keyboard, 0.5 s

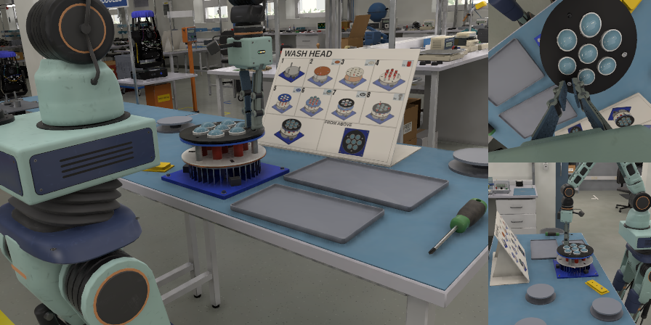R 8 230 1067, 0 100 0, -52 0 85, 16. Base. Camera 371, -2 30 95, 100 6 0

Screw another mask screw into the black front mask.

> f6 q2
